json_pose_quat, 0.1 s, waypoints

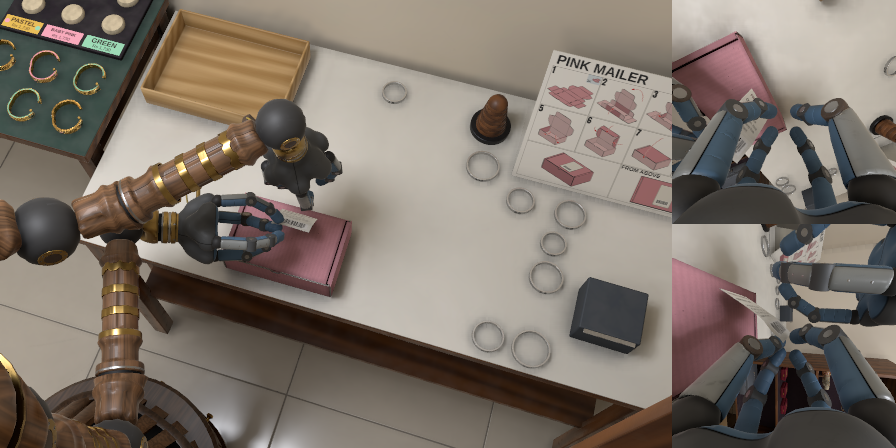R 602 -178 974, 58 -79 -21, -53 -56 64, 15, tips 0 -10 180, 24 1 179, 0 25 179, -12 3 179. L 723 -175 978, 17 -1 -98, 77 62 13, 33, tips 0 26 179, 27 0 179, 0 -26 179, -27 0 179. Base. Camera 185 -605 2301, 34 23 -91, 54 -84 -1
{"right": {"position": [0.602, -0.178, 0.974], "rotation": [0.461, 0.774, -0.090, 0.425], "gripper": 0.015, "thumb": [0.000, -0.010, 0.180], "index": [0.024, 0.001, 0.179], "middle": [0.000, 0.025, 0.179], "ring": [-0.012, 0.003, 0.179]}, "left": {"position": [0.723, -0.175, 0.978], "rotation": [0.080, 0.433, 0.897, 0.036], "gripper": 0.033, "thumb": [0.000, 0.026, 0.179], "index": [0.027, 0.000, 0.179], "middle": [0.000, -0.026, 0.179], "ring": [-0.027, 0.000, 0.179]}, "base": [0.000, 0.000, 0.000]}

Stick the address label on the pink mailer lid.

{"right": {"position": [0.600, -0.178, 0.958], "rotation": [0.459, 0.774, -0.086, 0.427], "gripper": 0.014, "thumb": [-0.001, -0.008, 0.179], "ring": [-0.012, 0.002, 0.178]}, "left": {"gripper": 0.034, "thumb": [0.000, 0.027, 0.179], "middle": [0.001, -0.028, 0.180]}, "base": [0.000, -0.001, 0.000]}
